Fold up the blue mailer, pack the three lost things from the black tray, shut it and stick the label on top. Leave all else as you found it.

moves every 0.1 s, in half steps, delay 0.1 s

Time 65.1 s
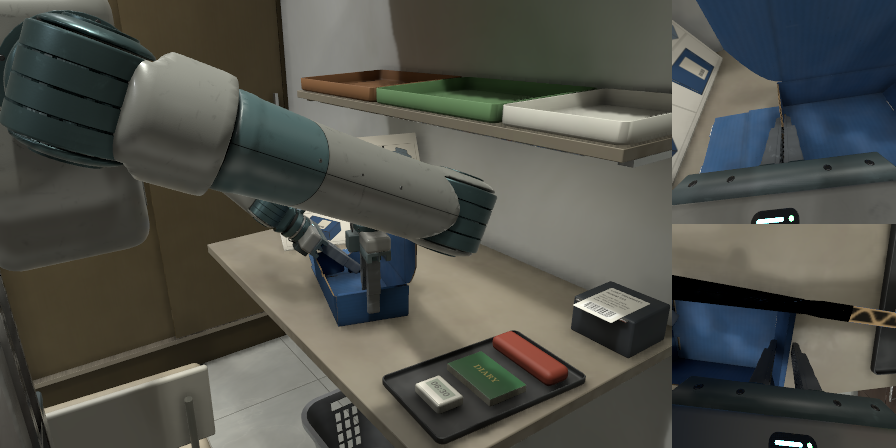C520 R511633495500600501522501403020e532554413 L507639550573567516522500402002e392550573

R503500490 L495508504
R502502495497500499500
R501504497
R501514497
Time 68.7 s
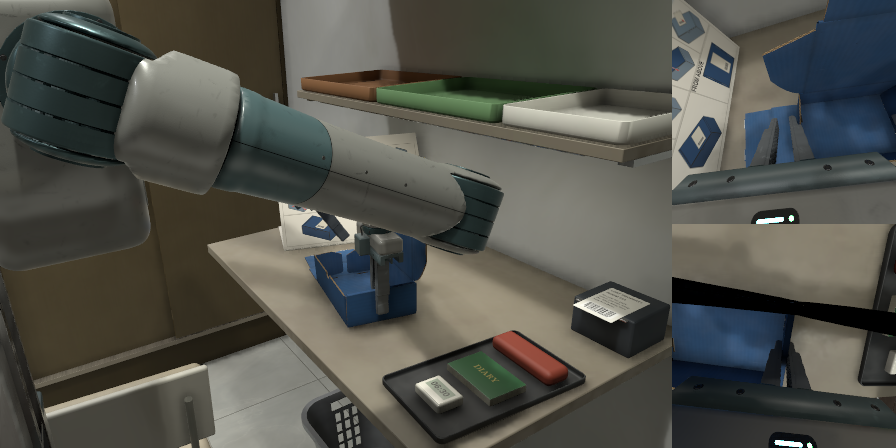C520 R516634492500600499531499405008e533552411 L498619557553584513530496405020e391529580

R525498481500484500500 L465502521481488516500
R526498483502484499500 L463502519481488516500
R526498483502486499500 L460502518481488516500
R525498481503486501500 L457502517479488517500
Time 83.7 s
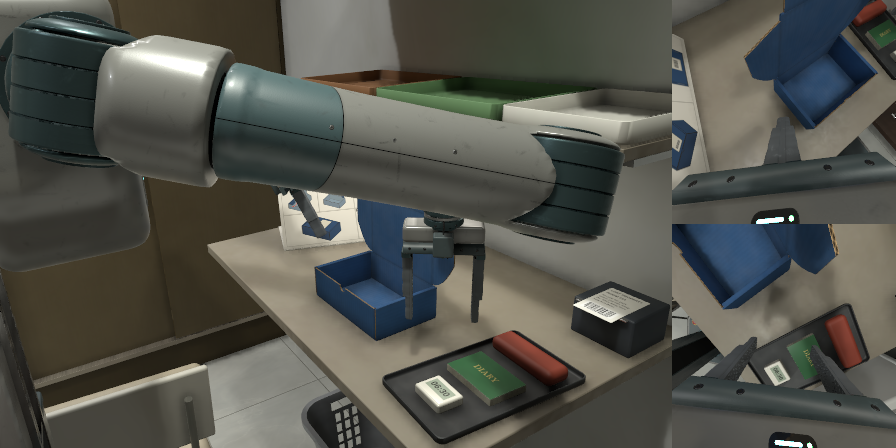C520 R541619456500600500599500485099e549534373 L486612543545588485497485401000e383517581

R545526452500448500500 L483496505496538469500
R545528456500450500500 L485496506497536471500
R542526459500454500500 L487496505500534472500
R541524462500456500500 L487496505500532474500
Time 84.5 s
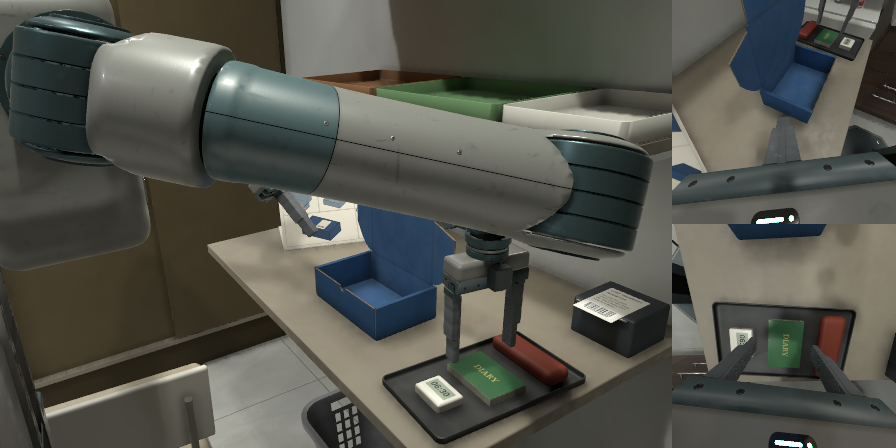C520 R555628443500600500592500538099e549533362 L481612545559571462454490412000e368520579

L484494504498540468500
L486494503498538468500
L492494501497526477500
L496494500498514486500
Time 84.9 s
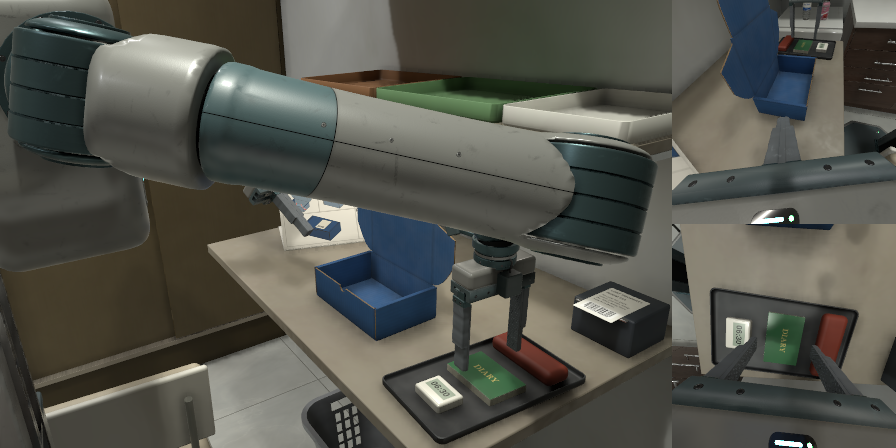C520 R556629441500600501590500544099e548533360 L478612546559560446434498425000e364528578

hold
hold
hold
R498502496
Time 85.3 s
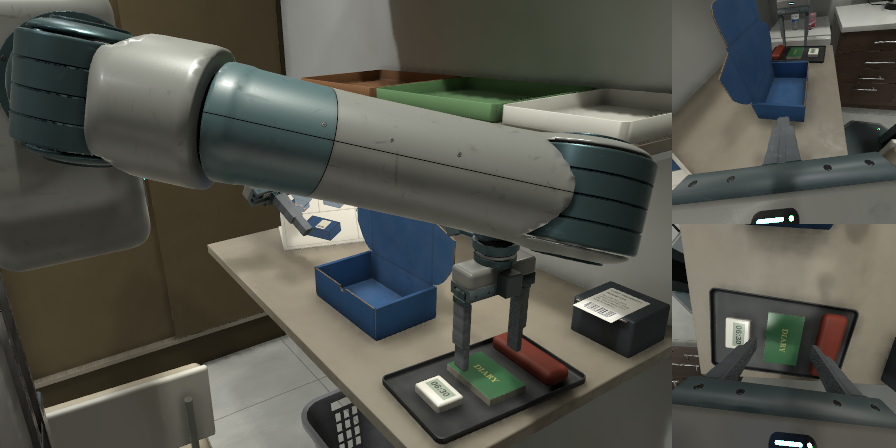C520 R556629441500600501590500544099e548533360 L478612546560557443431500428000e364528577

R498522496
R500544496
R500558496
R500556496
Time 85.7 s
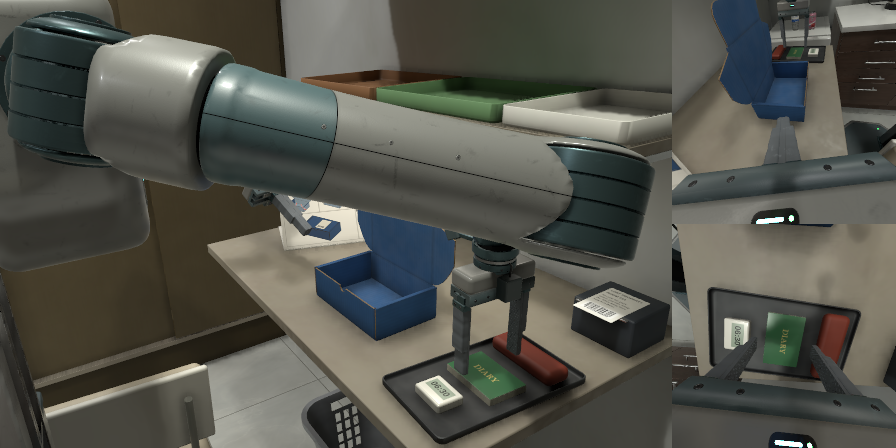C520 R556633441500600500590500544099e548537361 L478612547560557444431500428000e364528577

R499538498
hold
hold
hold
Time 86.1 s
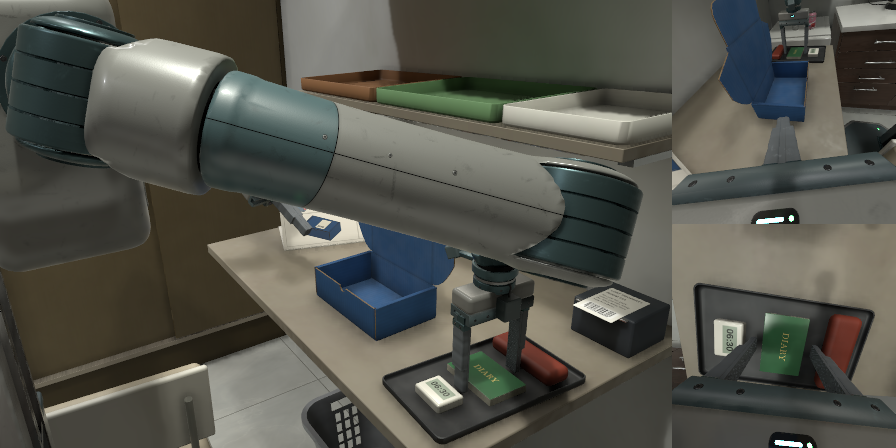C520 R556639441500600500590500544099e547539362 L478612546560557444431500428000e364528577

R498500496
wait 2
R499498498500500500495
hold
R499498498500500500495
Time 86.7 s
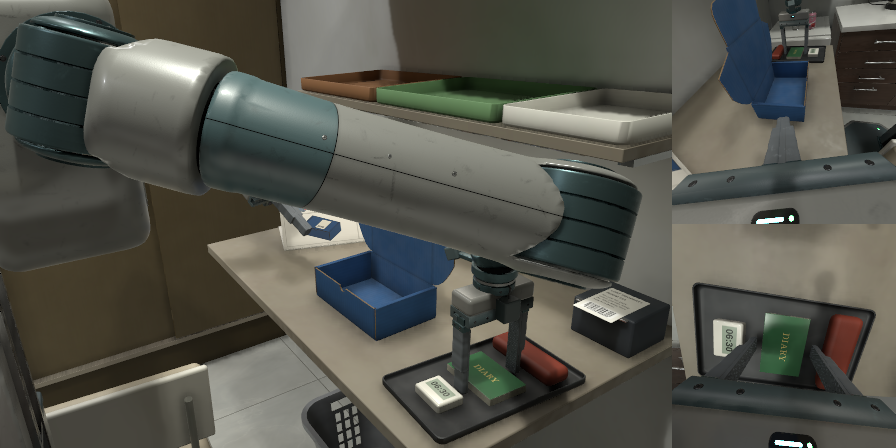C520 R556639441500600501590500544094e547540362 L478612546560557444431500428000e364528577

hold
R499498498500500500495
hold
R499498498500500500495
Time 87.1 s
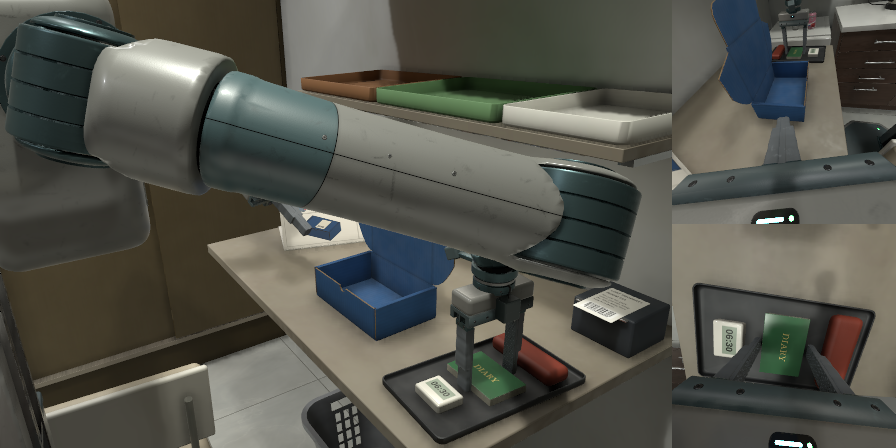C520 R556639441500600500590500544084e547539362 L478612546560557444431500428000e364528577

hold
R498500496500500500495
hold
R498500496500500500495
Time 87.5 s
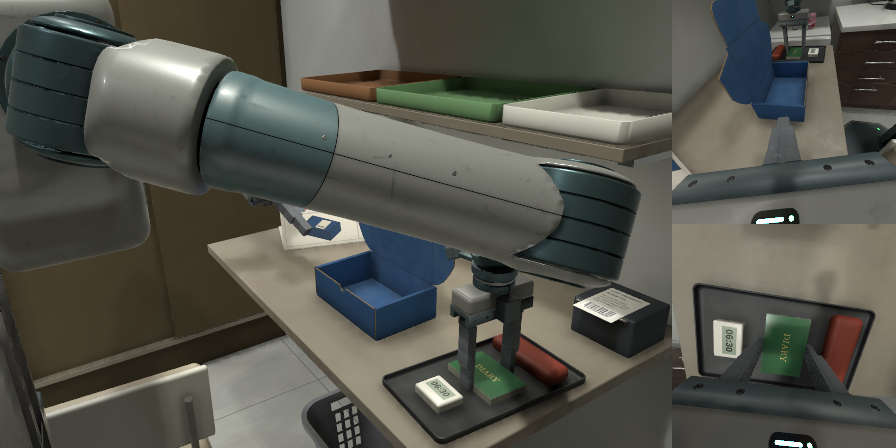C520 R556639441500600500590500544075e547539362 L478612546560557444431500428000e364528577

hold
R498494496500500500495
R497472499e506480504
R493446505500498500500
R476422521
R451414539500496500500
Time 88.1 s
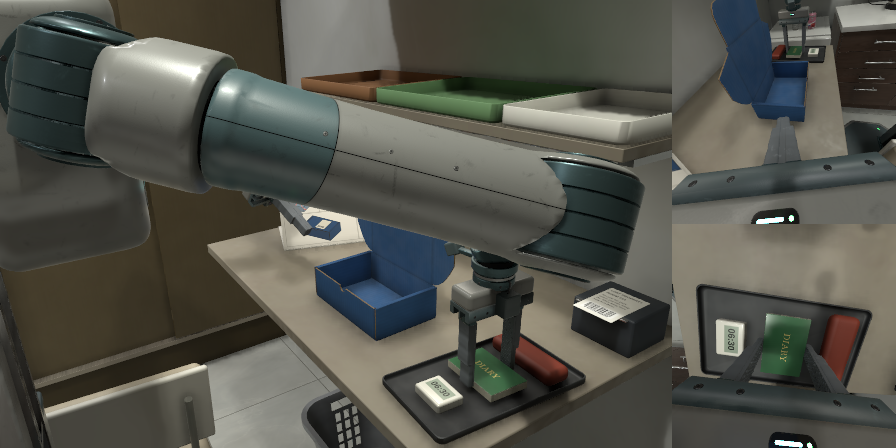C520 R556636441500600500590500544074e548537362 L478612546560557444431500428000e364528577

R432418560500496500500
R419430572
R415442582498496501500
R413454589e499486598
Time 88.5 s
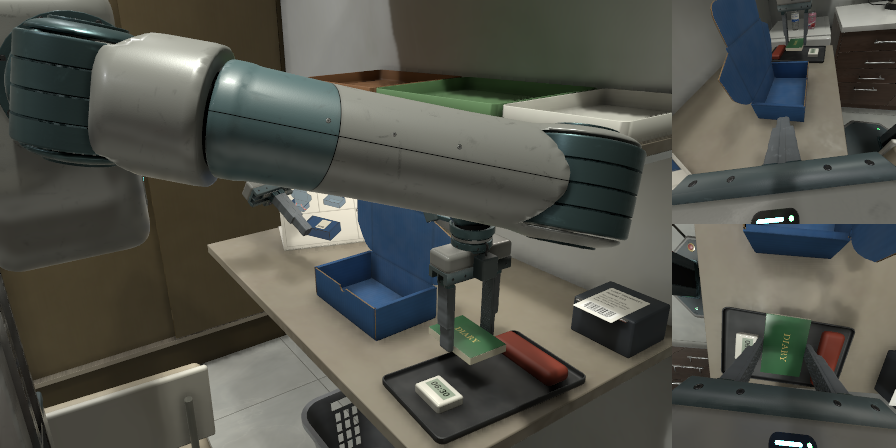C520 R547623450500600500589500546074e549532368 L478612546560557444431500428000e364528577

R419466598500496500500
R424480604500496500500
R428490609
R432496614503496501500
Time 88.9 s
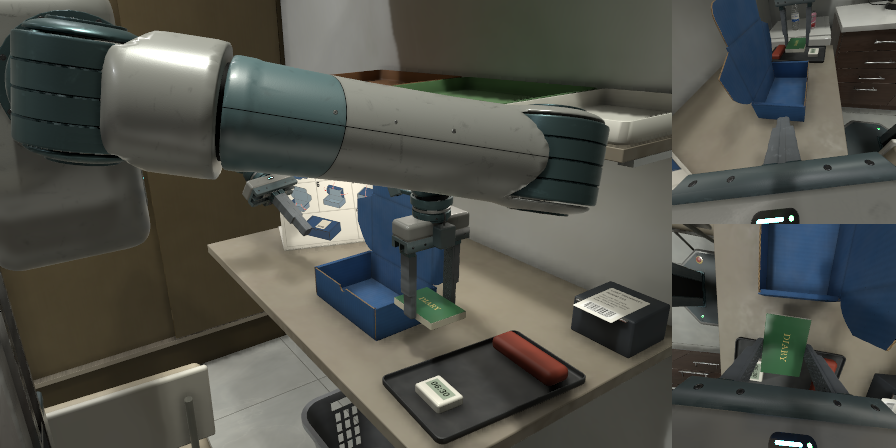C520 R533617468500600499588500548074e547531389 L478612547560557444431500428000e364528577

R433498616
R433500616502496499500e458506625
R432498614
R432498614502496499500
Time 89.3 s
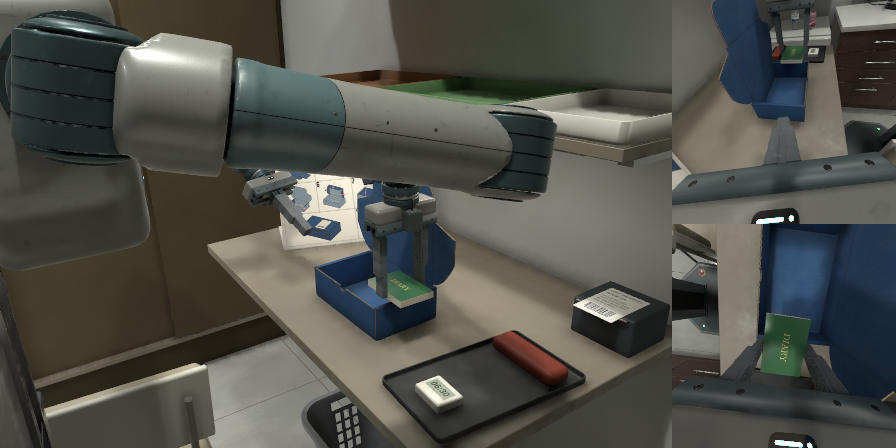C520 R523618484499600500587501549074e543533403 L478612546560557444431500428000e364528577

R432498614
R435498611502496499500
R440498602
R449498587
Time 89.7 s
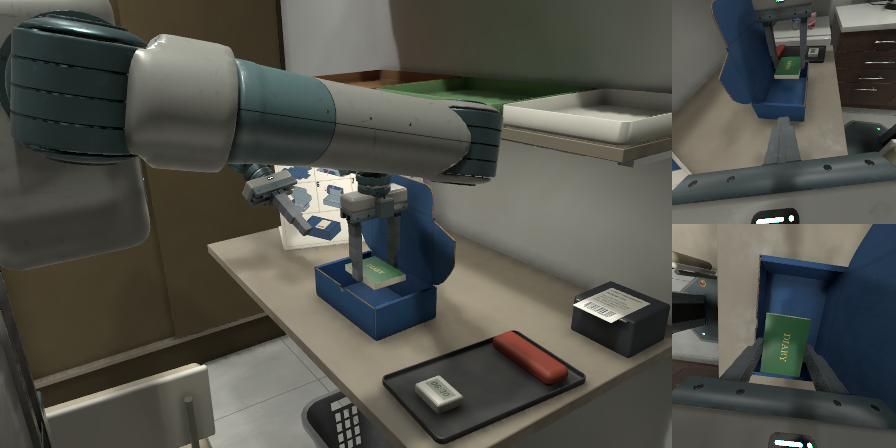C520 R512618505500600499586501551074e532534426 L478612547560557444431501428000e364528577

R465498557502498499500
R480498530
hold
hold
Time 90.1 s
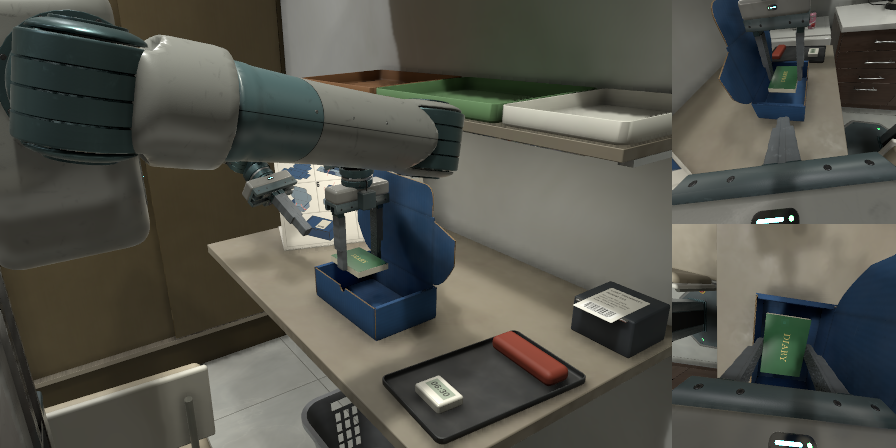C520 R506618515500600500585500552074e526535433 L477612547560557444431500428000e364528577

hold
hold
R498530496
R498562496e482532509
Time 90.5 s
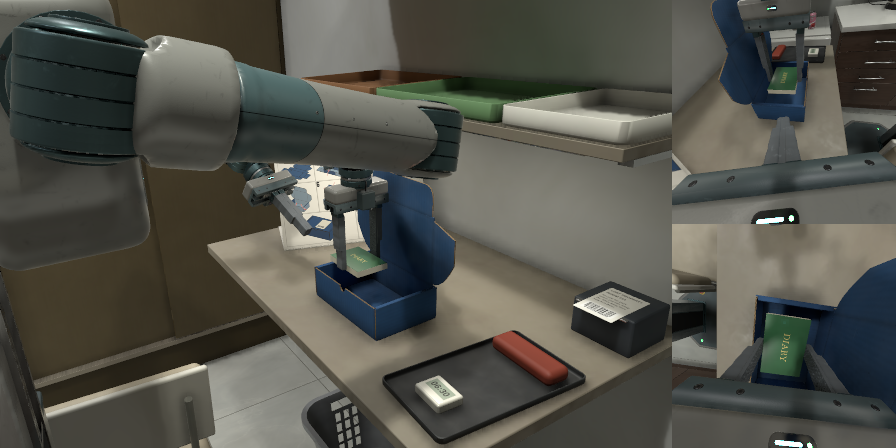C520 R506618515500600500585500552074e526535434 L478612546560557444431501428000e364528577

R500590494
R500596496
R498586496
R498568496
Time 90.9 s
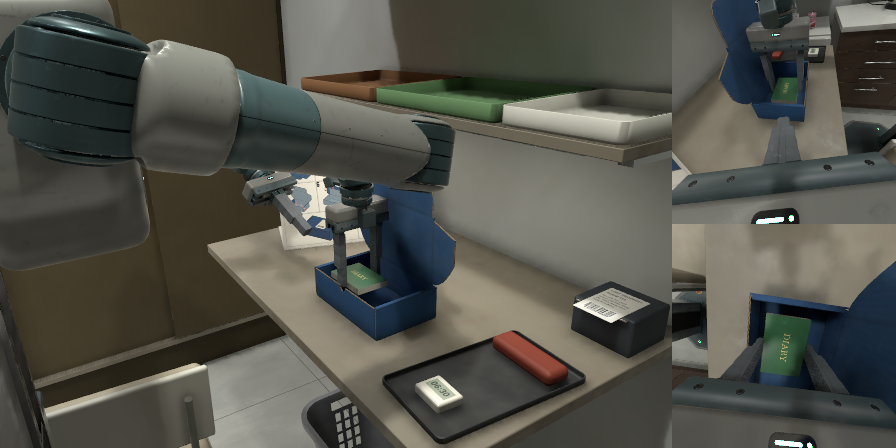C520 R506632515500600500585500552074e522543434 L478612547560557444431500428000e364528577

R498542496
hold
hold
hold
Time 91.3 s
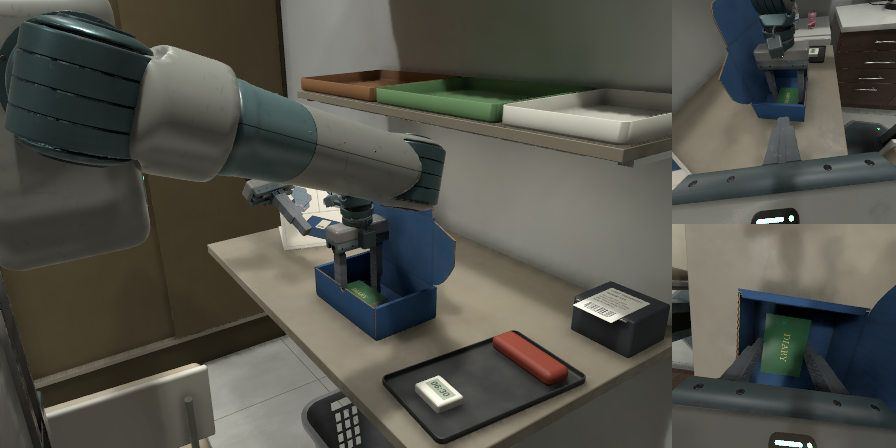C520 R506639515500600500585500552074e521547434 L478612547560557444431501428000e364528577

hold
R499498498500500500511
hold
hold
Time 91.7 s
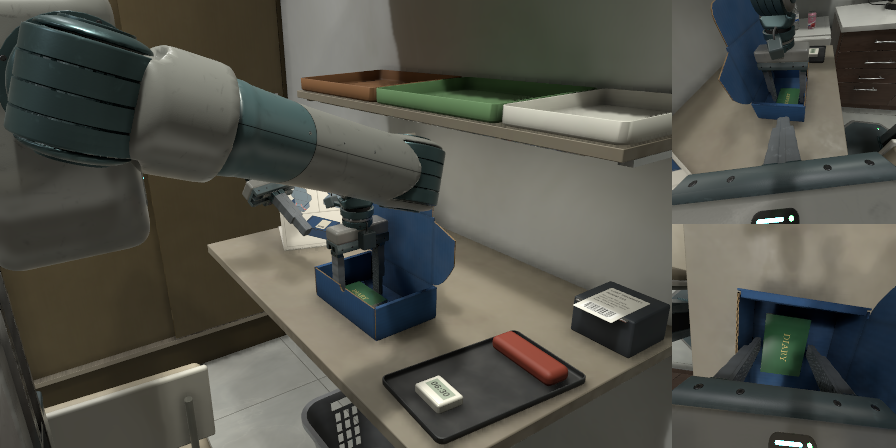C520 R506639515500600500585500552085e521547434 L478612546560557444431500428000e364528577

hold
R498492496
R498458496500502500500
R500418496e522454500
R506386487500504500500e536432492
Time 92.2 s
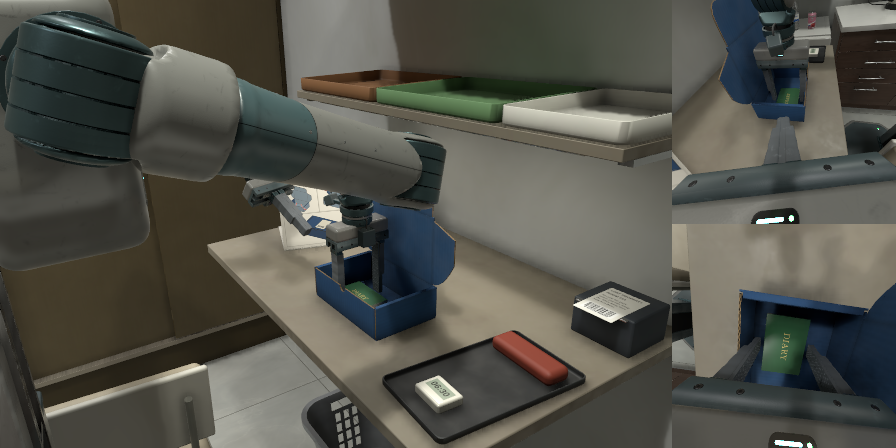C520 R506634515500600500586500551085e522544434 L478612547560557444431500428000e364528577

R513378469500504500500
R526404436
R541436404498504501500
R549468381
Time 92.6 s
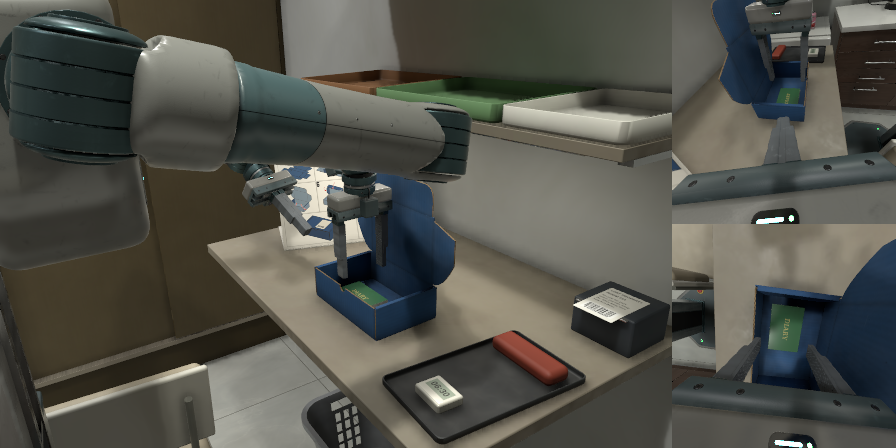C520 R509618508500600500587500550085e532534426 L478612547560557443431500428000e364528577

R555486370498504501500
R555496365500504500500e561492378
R555498365500504500500e554490377
R555498365e547488375
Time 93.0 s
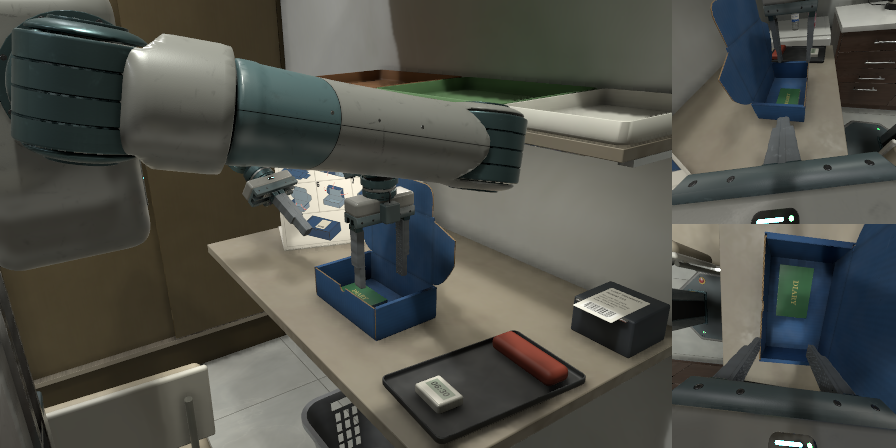C520 R517617489500600500588499548085e540533412 L478612546560557444431500428000e364528577

R554500366498504501500e540490374
R554502366e533492372
R551508365498504501500e525492371
R544518364
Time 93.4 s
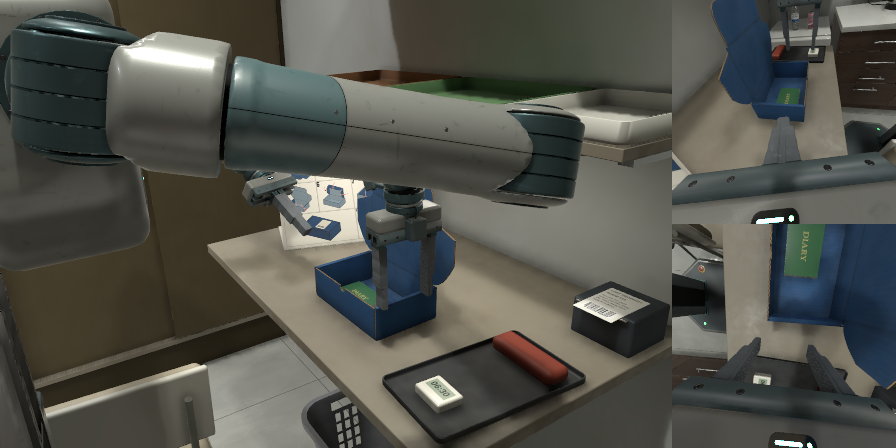C520 R526617468500600500589500546085e547531390 L478612546560557444431500428000e364528577

R535530363498504501500
R527542364
R520546369500504500500
R518546378500504500500
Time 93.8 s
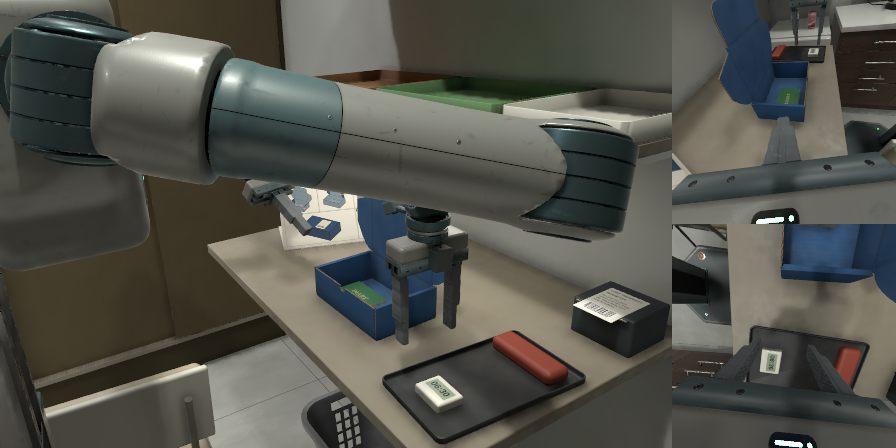C520 R532622447500600500589500545085e549532369 L478612546560557444431500428000e364528577

R512542396
R508528430
R504514462
hold
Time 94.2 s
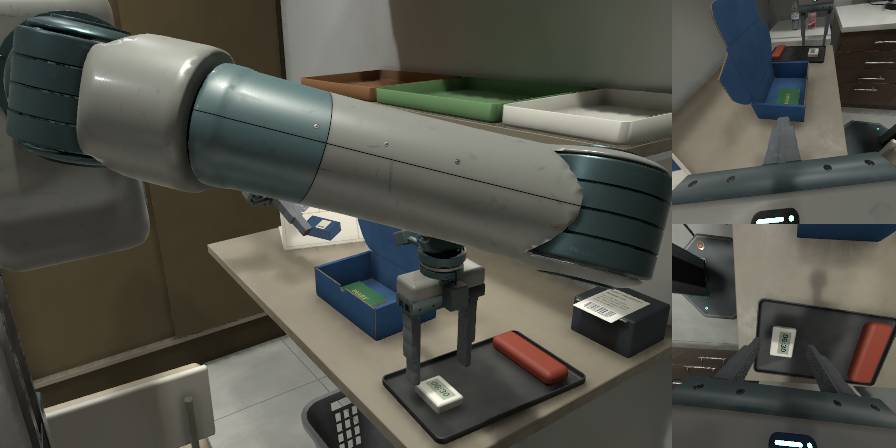C520 R535629431500600500590500543085e547534351 L478612546560557444431501428000e364528577

hold
hold
hold
R501522497500496500487
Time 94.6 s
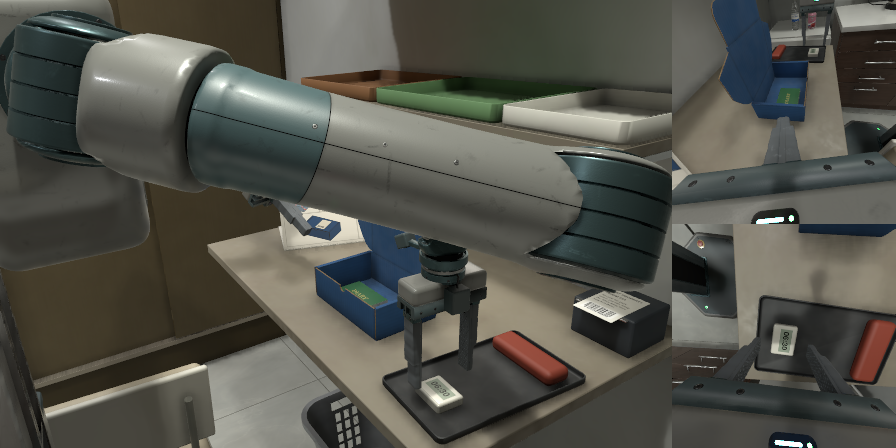C520 R535629431500600500590500543085e547534351 L478612547560557444431500428000e364528577

R501544497500494500500
R501560497500494500500e495526515
R499556498
R500538500
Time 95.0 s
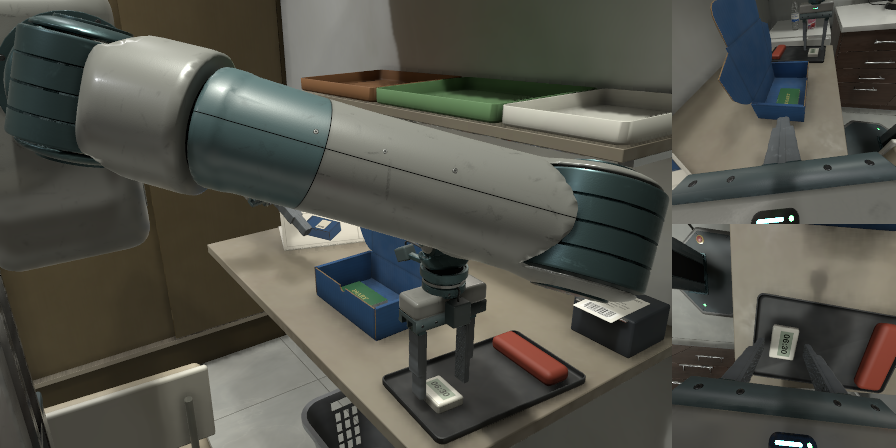C520 R535637431500600499589500546072e546538353 L478612546560557444431500428000e364528577

R499520498
hold
hold
hold
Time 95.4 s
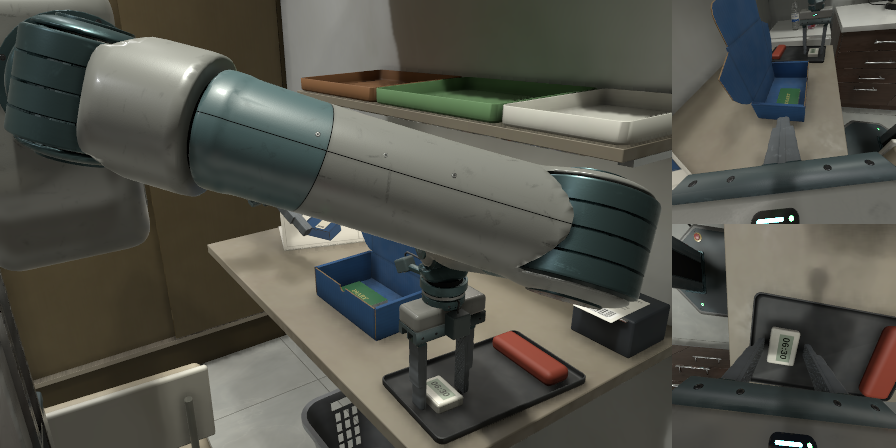C520 R535639431500600500589500546072e546539353 L478612546560557444431501428000e364528577

R499498498500500500495
hold
R499498498500500500495
hold
R498498496500500500495
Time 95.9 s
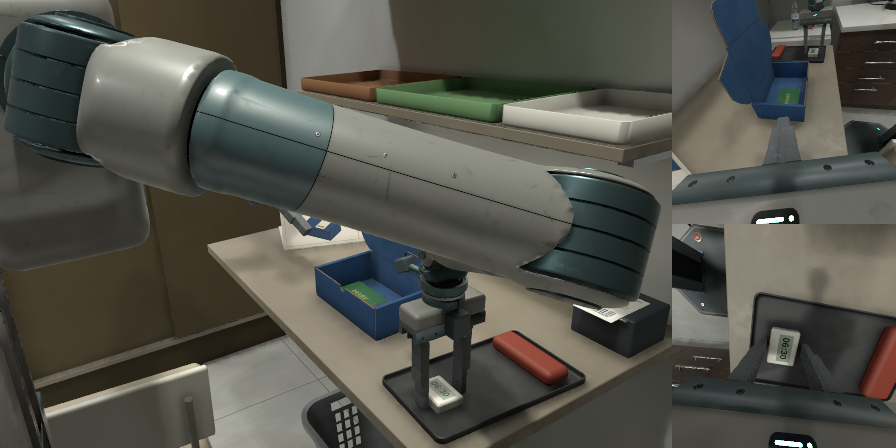C520 R535639431500600499589500546063e546539353 L478612546560557444431500428000e364528577

hold
R498500496500500500495
hold
R499500498502500499495
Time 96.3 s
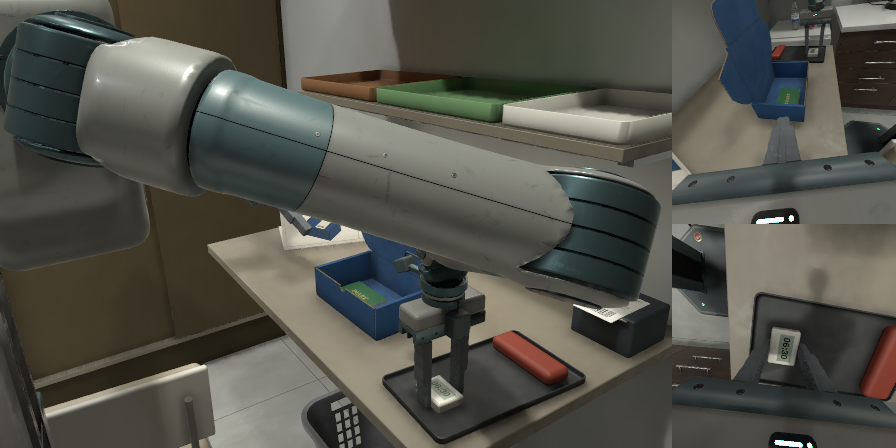C520 R535639431500600499589500546053e546539353 L478612546560557444431500428000e364528577

hold
R499498498500500500495
hold
R499494498
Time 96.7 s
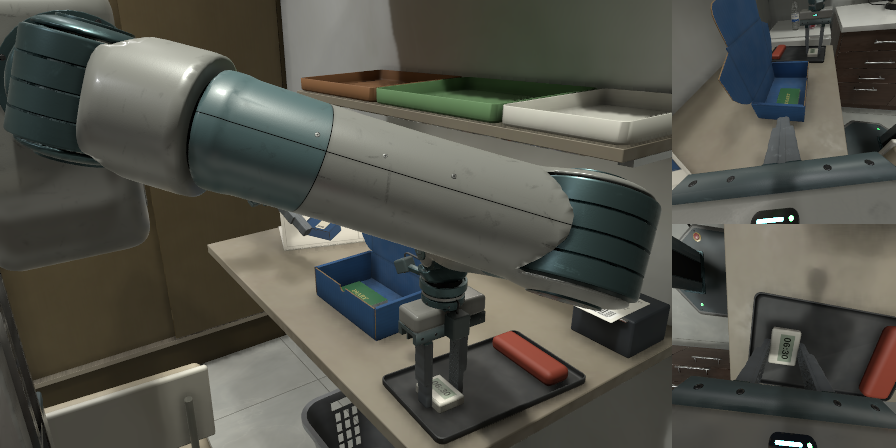C520 R535639431500600500589500546049e546539353 L478612546560557444431500428000e364528577

R500472500
R498446505502498499500
R495426530
R490418556500496500500
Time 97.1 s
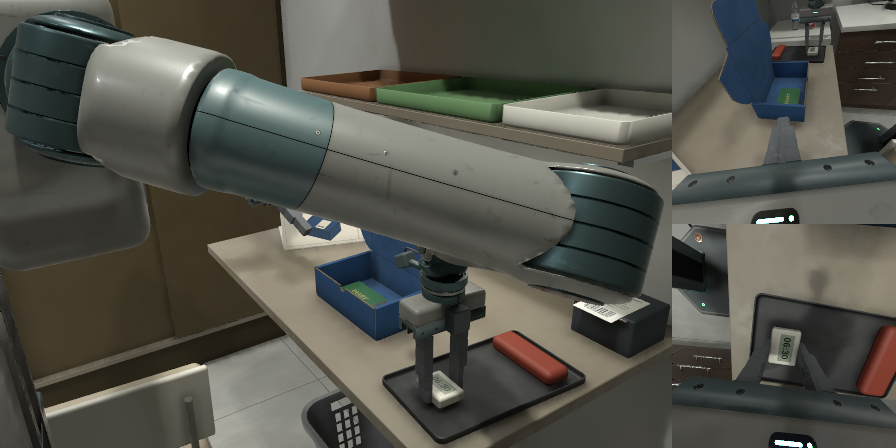C520 R535636431500600500589500546049e546538353 L478612546560557444431500428000e364528577

R485424586
R482434604
R480444616500498500500e509478613
R477450619502496499500e503480620
